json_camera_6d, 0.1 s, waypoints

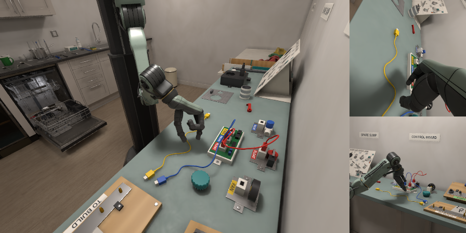R 63 77 603, 12 99 6, 95 -13 27, 21, tips 19 28 148, 20 85 150, 8 52 89, -13 49 80. Base. Camera 459, -6 -83 -56
{"arm": {"position": [0.063, 0.077, 0.603], "rotation": [-0.278, -0.024, 0.960, 0.954, -0.127, 0.273], "gripper": 0.021, "thumb": [0.019, 0.028, 0.148], "index": [0.020, 0.085, 0.150], "middle": [0.008, 0.052, 0.089], "ring": [-0.013, 0.049, 0.080]}, "base": [0.000, 0.000, 0.000]}

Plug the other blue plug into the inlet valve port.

{"arm": {"position": [0.020, 0.095, 0.589], "rotation": [-0.015, -0.105, 0.994, 0.990, 0.140, 0.030], "gripper": 0.022, "thumb": [0.020, 0.028, 0.148], "index": [0.020, 0.084, 0.150], "middle": [0.008, 0.052, 0.090], "ring": [-0.013, 0.049, 0.080]}, "base": [0.001, 0.000, 0.001]}
